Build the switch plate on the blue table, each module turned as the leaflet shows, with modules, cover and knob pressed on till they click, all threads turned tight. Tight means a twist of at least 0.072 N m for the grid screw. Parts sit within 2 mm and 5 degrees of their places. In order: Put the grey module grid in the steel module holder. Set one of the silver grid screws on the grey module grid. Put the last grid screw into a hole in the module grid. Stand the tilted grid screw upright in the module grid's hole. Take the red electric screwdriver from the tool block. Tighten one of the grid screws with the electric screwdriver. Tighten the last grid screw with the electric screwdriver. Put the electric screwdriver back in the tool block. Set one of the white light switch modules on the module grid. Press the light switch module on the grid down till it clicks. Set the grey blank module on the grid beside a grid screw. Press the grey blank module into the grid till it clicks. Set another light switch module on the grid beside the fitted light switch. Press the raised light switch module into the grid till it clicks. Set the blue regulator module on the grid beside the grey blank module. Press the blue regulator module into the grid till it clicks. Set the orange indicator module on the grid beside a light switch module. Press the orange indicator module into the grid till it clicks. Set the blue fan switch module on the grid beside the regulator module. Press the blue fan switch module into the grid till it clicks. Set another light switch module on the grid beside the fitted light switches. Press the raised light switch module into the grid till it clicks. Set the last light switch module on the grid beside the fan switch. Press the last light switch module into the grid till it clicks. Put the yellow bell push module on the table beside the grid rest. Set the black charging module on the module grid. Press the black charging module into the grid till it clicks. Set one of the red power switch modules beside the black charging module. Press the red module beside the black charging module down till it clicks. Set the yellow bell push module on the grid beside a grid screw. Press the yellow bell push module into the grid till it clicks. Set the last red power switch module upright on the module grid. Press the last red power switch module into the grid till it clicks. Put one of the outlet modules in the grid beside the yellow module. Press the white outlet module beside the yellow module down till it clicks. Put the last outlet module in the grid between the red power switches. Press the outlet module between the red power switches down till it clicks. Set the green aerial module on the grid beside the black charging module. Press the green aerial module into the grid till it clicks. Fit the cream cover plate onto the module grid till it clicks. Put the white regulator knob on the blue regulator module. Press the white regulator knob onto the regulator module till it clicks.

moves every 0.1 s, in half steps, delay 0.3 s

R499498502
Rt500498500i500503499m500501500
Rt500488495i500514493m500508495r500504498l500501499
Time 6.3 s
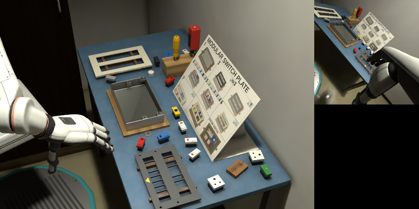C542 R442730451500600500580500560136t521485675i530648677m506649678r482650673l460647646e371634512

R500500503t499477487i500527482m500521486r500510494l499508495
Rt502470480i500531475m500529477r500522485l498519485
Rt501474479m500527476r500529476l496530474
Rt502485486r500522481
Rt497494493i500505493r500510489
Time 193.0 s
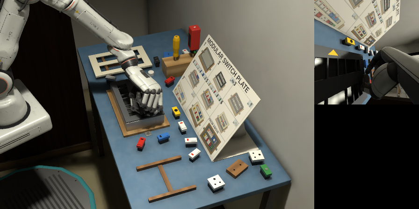C542 R487773536484587454590494456000t524553654i526579656m509563595r486559584l469558576e399641549

R498498499501500498500
hold
hold
hold
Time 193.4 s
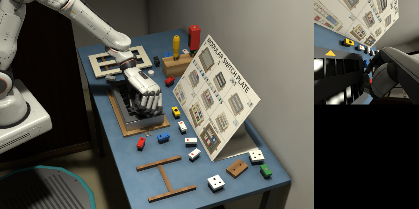C542 R487773536485589458590494456000t524553654i526579656m509563595r486559584l469558576e398641548

hold
hold
R500500500
hold
R498502499
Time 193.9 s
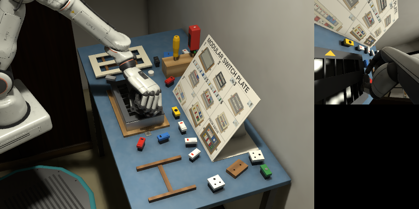C542 R487774536486590458590494456000t524553654i526579656m509563595r486559584l469558576e398641548

Rt501502500r500501499
R498500499
hold
hold
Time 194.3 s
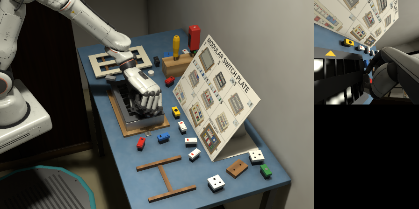C542 R487774536486590458590494456000t524553654i526579656m509563595r486559584l469558576e398641548

R498498499498500499500
R498496499495500496500
R499496502489500495500
R499498502486500492500
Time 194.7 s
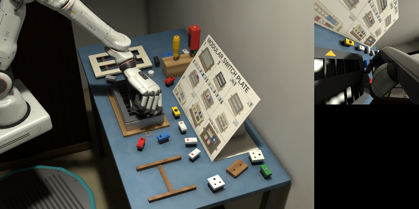C542 R487774536486589457590493456000t524553654i526579656m509563595r486560584l469558576e398641548

R499500502487500493500
R497500500491500496500
R497498500495500496500
hold
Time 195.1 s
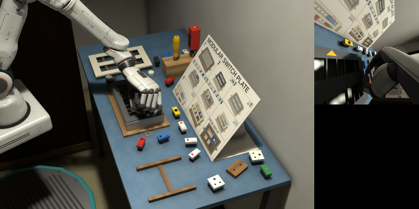C542 R488773536490586450589485457000t524553654i526579656m509563595r486560584l469558576e400642551

R498500499
hold
hold
hold
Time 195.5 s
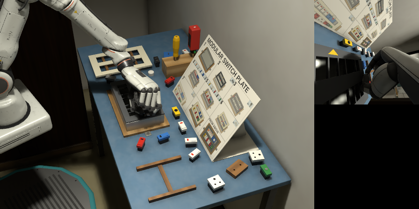C542 R488773536492585448589483458000t524553654i526579656m509563595r486560584l469558576e400643551

R498498499500500503500
R498498499499500504500
hold
R498500499t501503499i500498500
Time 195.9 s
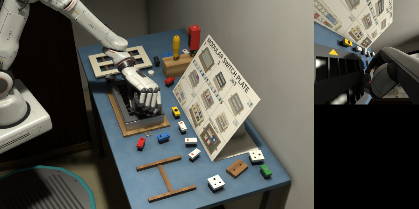C542 R488773536491585448589484458000t524553654i526579656m509563595r486560584l469558576e400643551

hold
hold
hold
hold
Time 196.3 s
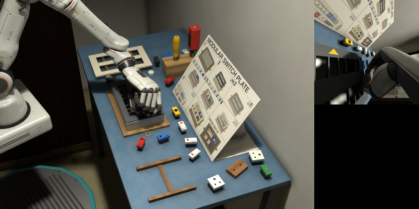C542 R488773535490585448589485458000t525553654i526579657m509563595r486560584l469558576e401643551

R498500499
hold
R498502499
hold
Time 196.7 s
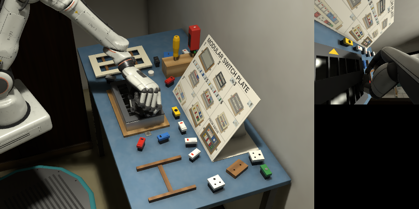C542 R488773535490585448589485458000t525553654i526579657m509563595r486560584l469558576e401643551

hold
hold
Rt500501499i500499499
Rt500501500i500499500
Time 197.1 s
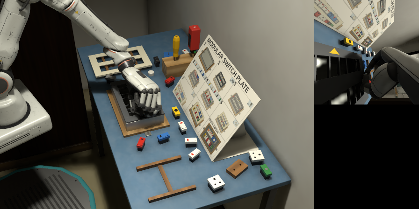C542 R487774535490585448589485458000t525553654i526579657m509563595r486560584l469558576e401643552

Rt500499500i500501500
Rt500498500i500502500
Rt500497500i500503500
Rt500496500i499503500
Rt500490501i499508499m500500503r500499503l500499502
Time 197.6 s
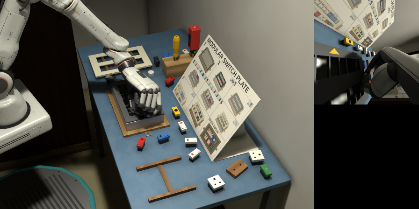C542 R487774535490585448589485458000t525553654i526580658m509563595r486560584l469558576e401643552

Rt500490501m500499507r500497505l501498506
Rt500490501m500499507r500497505
Ri500501500m500499507r500498505l501499505
Rm500500503r500500503
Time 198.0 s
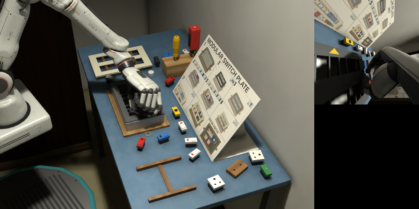C542 R488774535490585448589485458007t524547654i525587657m509563596r486559585l469557577e401643551

Rt501497501m500500503r500500503l500500502
Rt501498501r500501502
R498500499t501499501r500501502
R498498499t502500502l501500501
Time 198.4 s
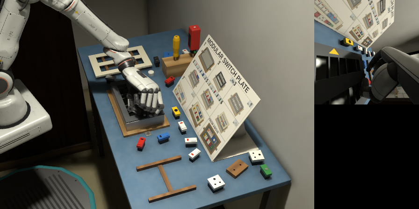C542 R488774535490585448589485458014t524540654i525590657m509561604r486557591l470555583e401643551

R498494499r500500501
R498486499t501501501
R498474499t500502500
R498466499t499504499
R498468499
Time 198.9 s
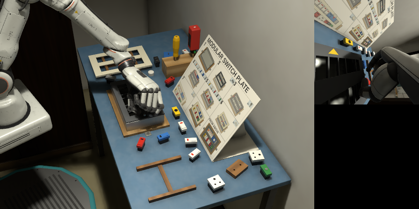C542 R488773535490585448589485458014t525540656i525590657m509561605r486557594l470555585e400642551

R498476499
hold
hold
hold
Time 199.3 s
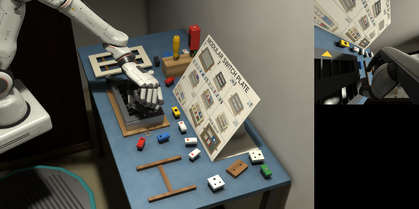C542 R488767535490585448589485458011t524544655i525590657m509561605r486557594l470555585e396640549

Rt500499502i500502503m500500502
Rt500490511i498514514m499502514
Rt499471521i500533521m497519547
Rt499453519i504549516m498558566
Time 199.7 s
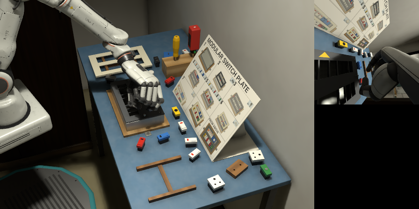C542 R488766535490585448589485458011t524544655i525590657m509561605r486557594l470555585e396640549

Rt500457510i509542505m499574555
Rt498471500i508520500m502561524
Rt498487498i506508499m503536504
Rt498493498i502503499m502517499
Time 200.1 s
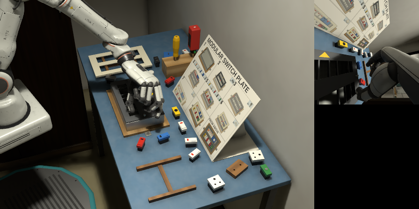C542 R488766535490585448589485458106t524499678i528640678m506612674r486557594l470555585e396640549

Ri501503499m501509500
hold
hold
hold
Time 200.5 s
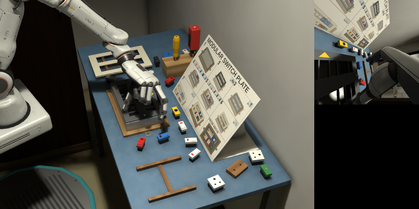C542 R488766535490585448589485458136t521485675i533648677m509648678r486557594l470555585e396640549

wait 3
R499480502t500508501i500493501m500497500
R503458507502498501500t500514501i500488501m500491500
R515436531506492499500t500516501i500485501m500488500
R529426556508486499500t500513500i500487500m500488500
R541428577513482499500t500513500i500488500m500488500
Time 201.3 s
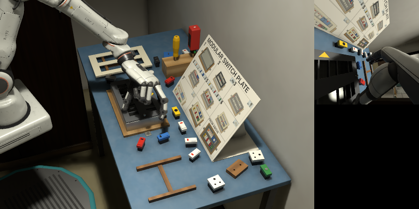C542 R488763536490585448589485458136t522489676i533645678m509648678r486557594l470555585e394639548

R548436587516480499500t500515500i500488500m500488500
R552440592517478500500t500509500i500488500m500488500
R553442593517478500500t500506500i500495500m500488500
R552446592517478500500t500504500i500495500m500489500
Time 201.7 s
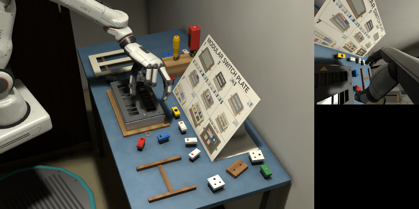C542 R495749549496588453594487467101t522507676i533627678m509632678r486557594l470555585e388636547

R554448596519476501500i500496500m500495500
R552454595519476501500t500501500i500499500m500501500
R554456596519476501500t500505500i500497500m500499500r500500497l500500498
R555460597520476502500t500501500i500499500m500499500r499500500l500500499
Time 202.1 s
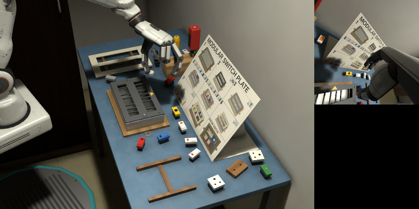C542 R507737571502593464598491482080t522516676i533618678m509617678r486557594l470555585e390638550

R559464600520476502500t500504500i500497500m500496500r500500498l500500498
R558472597519478504500t500498500i501500500m500499500r500500502l500500501
R560476601519476504500
R560478601521476505500i500501500
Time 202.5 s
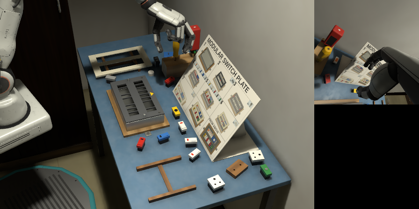C542 R520728593504597476600495499075t522520676i533615678m509616678r486557593l470555584e398642555

R559482600521478505500
R553492588518480503500
R546500576515482503500
R536510556513488502500
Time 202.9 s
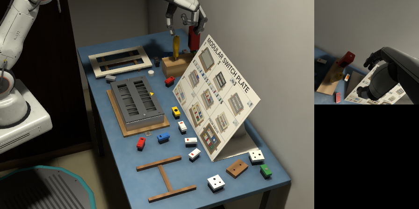C542 R533723616502599489599500516076t522518676i534615678m509615678r486557594l469555584e412654563

R521524532509494501500
R508524513507496500500
R503512502
hold
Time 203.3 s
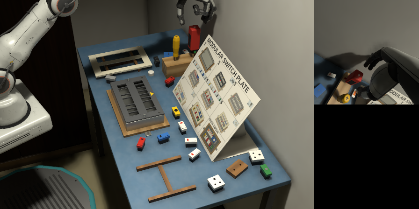C542 R542724632499600497596502527076t522518676i534615678m509615678r486557594l469555584e422667568

hold
hold
hold
R497516498t500505500i500495500m500495500
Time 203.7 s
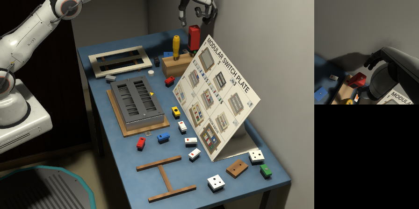C542 R543727633499600500596501529076t522518676i534615678m509615678r486557594l469555584e423667568

R495534496
R497552498t500505500i500495500m500495500
R498556499t500504500i500495500m500495500
R498552499t500504500i500495500m500495500
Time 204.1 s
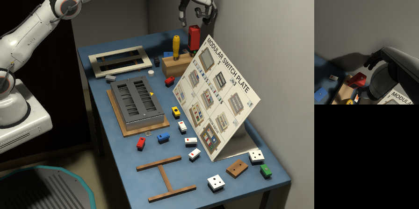C542 R542729633499600500596501528072t522520676i534613678m509613678r486557594l469555584e422667568

R498540499i500495500m500495500
R498524499t500504500i500495500m500495500
R498514499i500495500m500495500
Rt499504500i500495500m500495500
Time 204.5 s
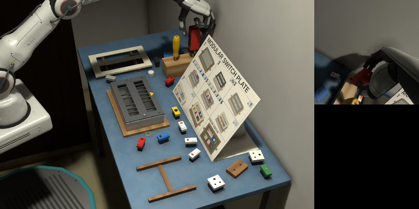C542 R542741633499600500596501528060t522525676i534606678m509607678r486557594l469555585e423667568

Rt499504500i500495500m500495500
Rt500504500i500495500m500495500
Rt500504500i500495500m500495500
Rt500504500i500495500m500495500
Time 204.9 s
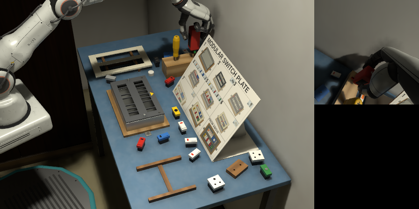C542 R542744633499600500596501528050t521529676i534600678m509600678r486557594l469555584e423668568

Rt500504500i500495500m500495500
R497498498t500499500i500498500m500501500
Rt501515497i499493498m500493497r500500498l501500498
Rt503532491i498486495m499486494r500500496l501501496
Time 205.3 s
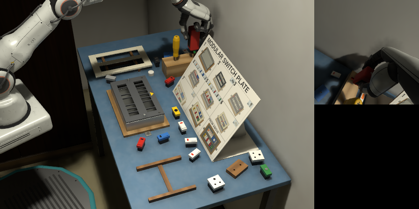C542 R542744633499600500596501528040t521533677i534594678m509595678r486557594l469555584e423668568

Rt504544485i497479493m499479492r500500496
R498494499m499480492r500500496l501501496
R498478499t504543485i497478493m499479492r500500496l501501497
R498454499r500500496l501501497
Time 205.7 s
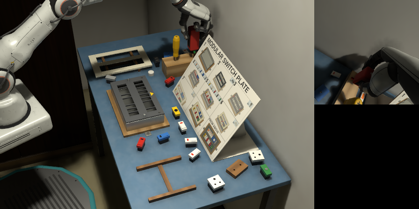C542 R542744633499600500596501528036t521536676i533593678m509593677r486557591l470556582e423667568

R498418499r500501496l500501497
R495394494
R485394477r500501496l500501497
R471406454
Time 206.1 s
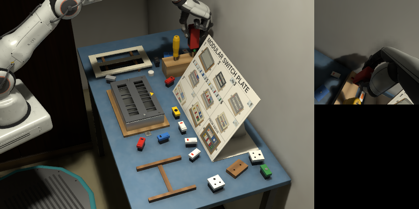C542 R542738633499600500596501528035t521536676i533593678m508593678r486557586l470557578e422666568

R458426428r499501496l500501497
R450436412
R443444402
R441448400r500502499l500500499
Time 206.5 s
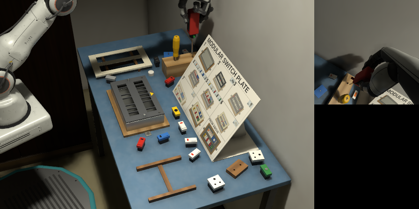C542 R538717626500600500596500528035t521536676i533593678m508593678r486558582l470558574e415656562

R440456395
R438462391
R438474391r499502499
R437486390
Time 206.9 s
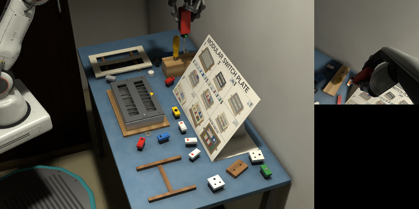C542 R527706605500600500596500528035t521536676i533593678m508593678r486559580l469559573e398641548

R435500389
R435510389
R437524393
R440534395
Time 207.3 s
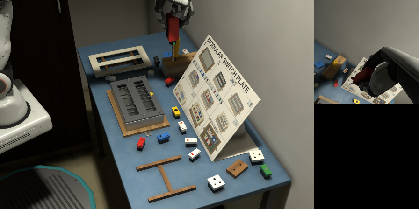C542 R513702582500600501596500528035t521536676i533593678m508593678r485561579l469559572e380633538

R440542395
R442544396
R447550407
R453556419
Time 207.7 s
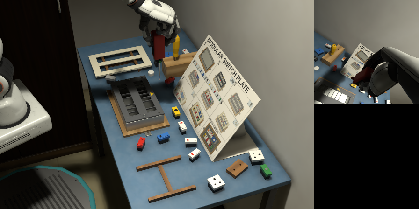C542 R500708558500600501596500528035t521536676i533593678m508593678r485561579l469559572e365631533

R470554446
R486542478
R496524495
hold
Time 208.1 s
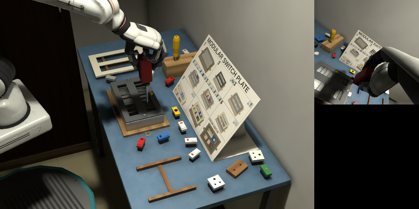C542 R489720539500600501596500528035t521536676i533593678m508593678r485561579l469559572e359631533

hold
hold
hold
R502504501499500502500
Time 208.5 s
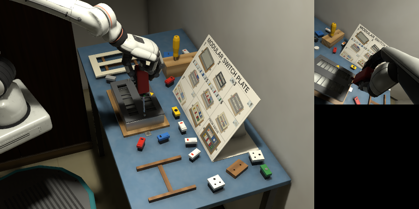C542 R488724538499600500596501528035t521536676i533593678m508593678r485561579l469559572e360631533

R506510502498500503500
R506510502
R502504501
R497504500
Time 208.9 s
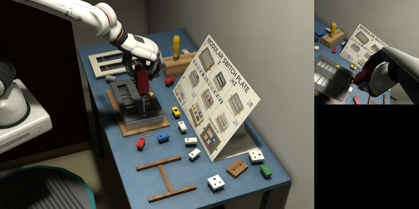C542 R488725538498600499596502528035t521536676i533593678m508593678r485561579l469559572e361631533

R497506500
R497506500
R498504499
R498502499
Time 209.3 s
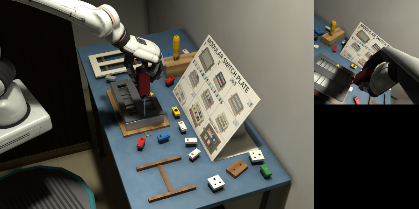C542 R489727538497600499596503528035t521536676i533593678m508593678r485561579l469559572e362631533

hold
Rt503543484
hold
R499504502
R499508502
R500512500
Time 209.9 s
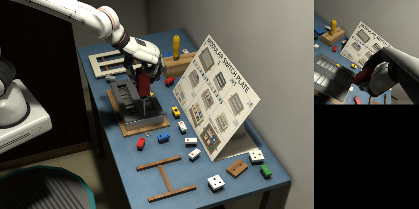C542 R489728538498600499596503528035t521536676i533593678m508593678r485561579l469559572e362631533

R498514499
hold
R497514500
R497514500502502501500
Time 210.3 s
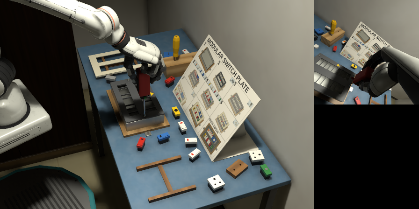C542 R489728538498600499596502528035t521537676i533593678m508593678r485561579l469559572e363631533

hold
R497514500
hold
hold
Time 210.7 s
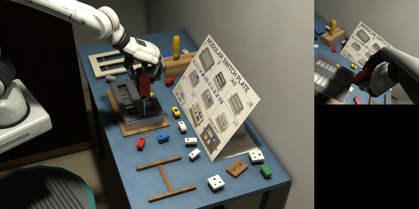C542 R489728538498600500596502527035t521536676i533593678m508593678r485561579l469559572e363631533

R497514500
hold
R497514500
hold
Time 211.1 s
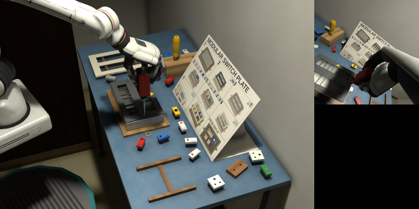C542 R489728538498600500596502527035t521536676i533593678m508593678r485561579l469559572e363631533

R497514500
hold
R497514500
hold
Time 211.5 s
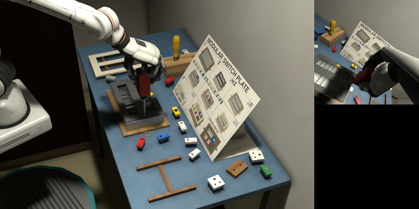C542 R489729538498600500596502527035t521536676i533593678m508593678r485561579l469559572e363631533

R497514500
hold
R497514500500502500500
R497516500
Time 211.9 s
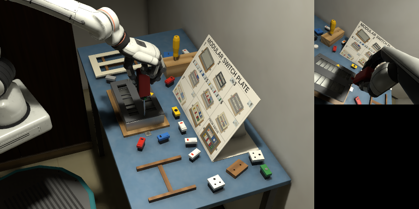C542 R489729538498600500596502527035t521536676i533593678m508593678r485561579l469559572e363631533

hold
hold
hold
hold
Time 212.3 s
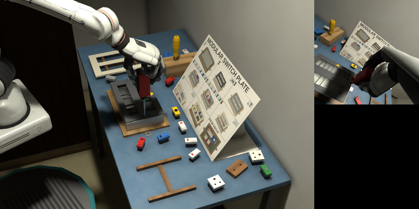C542 R489729538498600500596502526035t521537676i533593678m508593678r485561579l469559572e362631533

hold
hold
hold
R497514500
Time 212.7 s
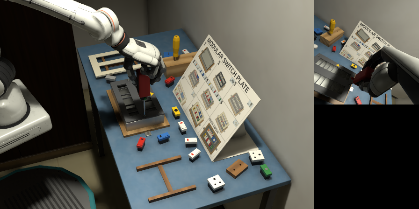C542 R489729538498600500596502527035t519537676i533592678m508594678r485561579l469559572e362631533

Rt508542485
R498516499t511542485m499477490
Ri498482494
R500498500500500500500t516543485
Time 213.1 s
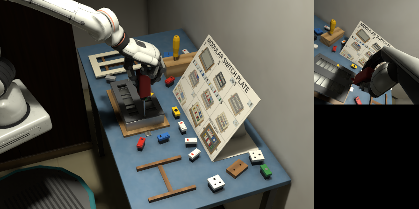C542 R489729538498600500596502527035t515536675i533591677m509595678r485561579l469559572e362631533

hold
Rt520544485i497485495m498476490
hold
Rt521544485
